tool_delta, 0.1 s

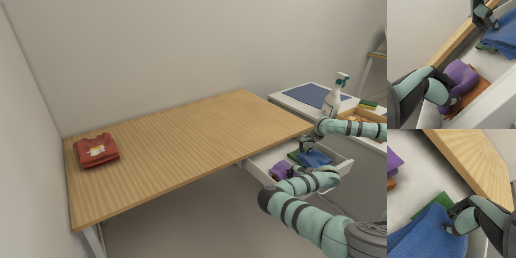R 568 790 938, 13 97 -22, -47 26 85, 14, tips 12 26 104, 18 51 106, 4 53 107. L 436 789 757, -10 96 26, 47 27 -84, 14, tips 13 -25 104, 18 -51 106, 4 -53 106. Base. Camera 1523, -2 55 84, 100 4 0

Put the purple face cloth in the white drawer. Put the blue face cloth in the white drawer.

R500501499500500500523t500489500i499513499m499511498 L500501498500500500523t500510499i500486499m500489499 B500500500
